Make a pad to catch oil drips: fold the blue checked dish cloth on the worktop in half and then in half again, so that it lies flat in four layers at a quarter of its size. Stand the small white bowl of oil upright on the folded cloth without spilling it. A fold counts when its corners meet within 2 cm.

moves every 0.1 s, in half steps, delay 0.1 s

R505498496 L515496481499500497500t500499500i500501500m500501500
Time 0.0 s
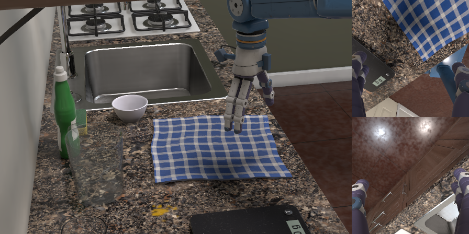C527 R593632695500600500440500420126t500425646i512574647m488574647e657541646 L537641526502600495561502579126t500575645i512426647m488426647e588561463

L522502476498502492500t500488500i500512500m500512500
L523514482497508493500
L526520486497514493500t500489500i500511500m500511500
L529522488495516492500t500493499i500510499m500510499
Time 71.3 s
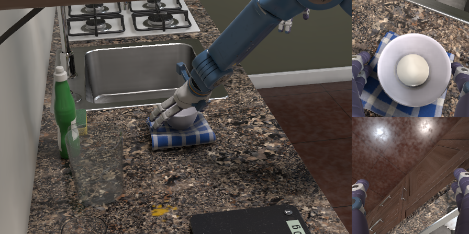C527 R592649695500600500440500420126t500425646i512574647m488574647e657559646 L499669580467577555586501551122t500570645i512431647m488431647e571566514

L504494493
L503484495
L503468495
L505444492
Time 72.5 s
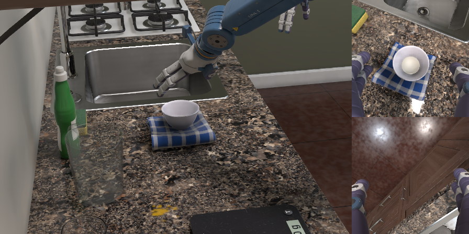C527 R592649695500600500440500420126t500425646i512574647m488574647e657559646 L503643574467576556586500550122t500570645i512431647m488431647e581556495

hold
hold
hold
L509496486
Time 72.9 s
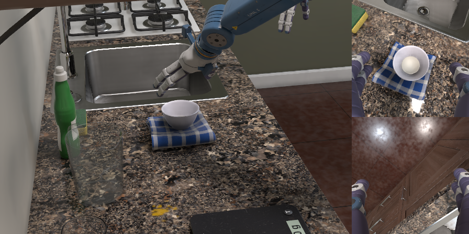C527 R592649695500600500440500420126t500425646i512574647m488574647e657559646 L503644574467576556586500550122t500570645i512431647m488431647e581556495

L509496486
hold
L509496486
hold
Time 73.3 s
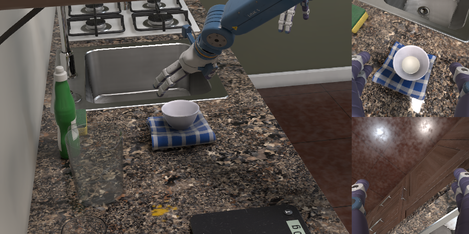C527 R592649695500600500440500420126t500425646i512574647m488574647e657559646 L503644574468576556587500550122t500570645i512431647m488431647e581556495

hold
hold
hold
hold
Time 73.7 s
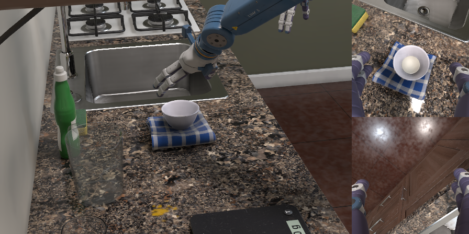C527 R592649695500600500440500420126t500425646i512574647m488574647e657559646 L503644574468576556587500550122t500570645i512431647m488431647e581556495

hold
hold
hold
hold
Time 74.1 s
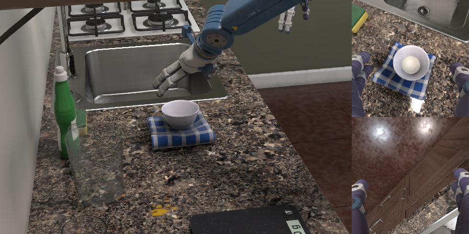C527 R592649695500600500440500420126t500425646i512574647m488574647e657559646 L503644574468576556587500550122t500570645i512431647m488431647e581556495

hold
hold
hold
hold
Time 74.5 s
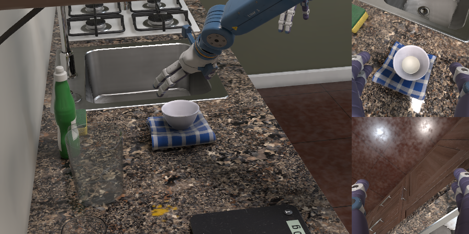C527 R592649695500600500440500420126t500425646i512574647m488574647e657559646 L503644574468576556587500550122t500570645i512431647m488431647e581556495

hold
hold
hold
hold
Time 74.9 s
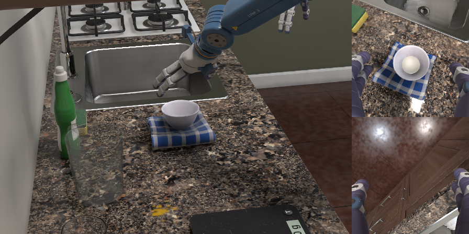C527 R592649695500600500440500420126t500425646i512574647m488574647e657559646 L503644574468576556587500550122t500570645i512431647m488431647e581556495

done
